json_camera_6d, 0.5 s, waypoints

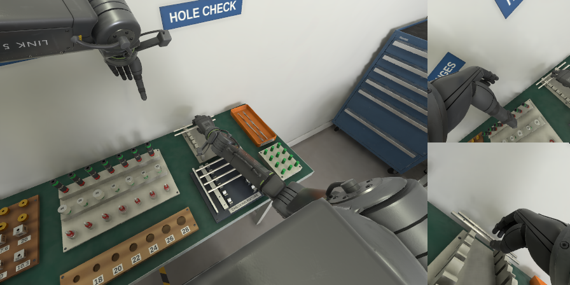R -71 -69 812, -32 4 95, -38 -92 -9, 13, tips 13 27 105, 20 52 106, 5 53 105, -8 34 55, -18 33 50. L -188 -142 467, 0 62 78, 48 69 -54, 81, tips 13 10 103, 18 -89 104, 3 -90 105, -11 -90 102, -24 -88 86. Base. Head -29 52. Camera 1477, 0 -62 -79
{"right": {"position": [-0.071, -0.069, 0.812], "rotation": [-0.868, 0.386, -0.311, -0.376, -0.922, -0.094], "gripper": 0.013, "thumb": [0.013, 0.027, 0.105], "index": [0.020, 0.052, 0.106], "middle": [0.005, 0.053, 0.105], "ring": [-0.008, 0.034, 0.055], "little": [-0.018, 0.033, 0.050]}, "left": {"position": [-0.188, -0.142, 0.467], "rotation": [0.878, -0.374, 0.298, 0.478, 0.689, -0.545], "gripper": 0.081, "thumb": [0.013, 0.010, 0.103], "index": [0.018, -0.089, 0.104], "middle": [0.003, -0.090, 0.105], "ring": [-0.011, -0.090, 0.102], "little": [-0.024, -0.088, 0.086]}, "base": [0.000, 0.000, 0.000], "head": [-0.499, 0.901]}

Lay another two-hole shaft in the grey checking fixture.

{"right": {"position": [-0.078, -0.067, 0.834], "rotation": [-0.868, 0.386, -0.311, -0.376, -0.922, -0.094], "gripper": 0.013, "thumb": [0.013, 0.027, 0.105], "index": [0.020, 0.052, 0.106], "middle": [0.005, 0.053, 0.105], "ring": [-0.009, 0.034, 0.055], "little": [-0.018, 0.033, 0.050]}, "left": {"position": [-0.188, -0.142, 0.467], "rotation": [0.878, -0.374, 0.298, 0.478, 0.689, -0.545], "gripper": 0.081, "thumb": [0.013, 0.010, 0.103], "index": [0.018, -0.089, 0.104], "middle": [0.003, -0.090, 0.105], "ring": [-0.011, -0.090, 0.102], "little": [-0.024, -0.088, 0.086]}, "base": [0.000, 0.000, 0.000], "head": [-0.498, 0.900]}
